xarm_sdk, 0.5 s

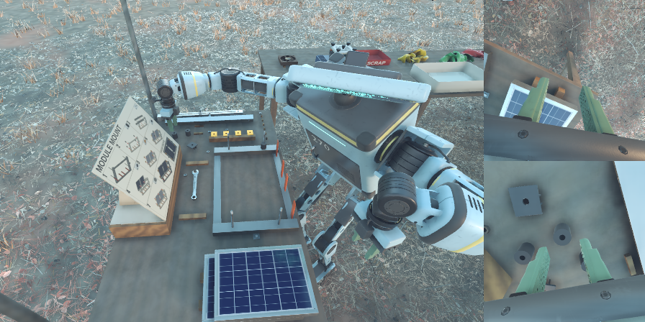R 507 -661 873, -1 0 -100, -68 -73 1, 42. L 363 331 1023, 1 0 -100, 26 97 0, 42. Base. Camera 810 437 1643, -40 -61 -69, -83 55 0
right.set_servo_cartesian([507.1, -660.6, 872.9, 179.4, 0.5, -42.9])
right.set_gripper_position(323)
left.set_servo_cartesian([363.5, 331.1, 1023.5, -180.0, 0.4, 164.8])
left.set_gripper_position(326)
base.move(0.0, 0.0, 0.0)

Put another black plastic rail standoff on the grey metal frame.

right.set_servo_cartesian([507.9, -660.6, 858.2, 179.6, -0.1, -43.4])
right.set_gripper_position(322)
left.set_servo_cartesian([363.4, 331.3, 1023.4, -180.0, 0.4, 164.8])
base.move(-0.1, -0.1, 0.0)
